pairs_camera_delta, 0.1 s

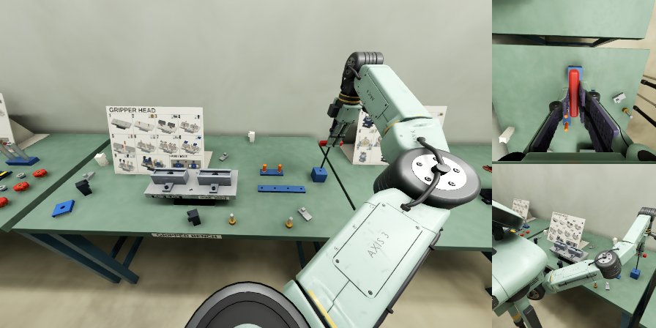R 324 -87 617, 0 76 65, 0 65 -76, 15. Base. Head 1 41. Camera 539, 0 -76 -65

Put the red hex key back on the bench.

position x=+0 y=+5 z=+2 rotation rx=+0.0 ry=+0.0 rz=+0.1 grip=-15 | base forward=+0 left=+0 turn_left=+0.0
